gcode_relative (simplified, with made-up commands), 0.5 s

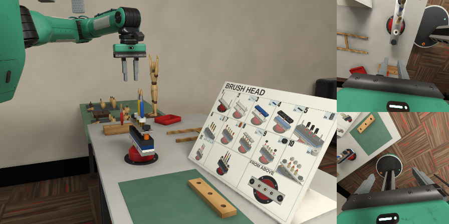R 396 -151 453, 0 0 -100, 0 -100 0, 110. L 399 388 273, 0 0 -100, -92 -38 0, 27. Base. Camera 574 -591 381, -4 97 -24, 100 4 -1

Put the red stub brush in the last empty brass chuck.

T1 G91 G1 X0.3 Y0.0 Z-0.1
T2 G91 G1 X-41.5 Y99.3 Z-42.6
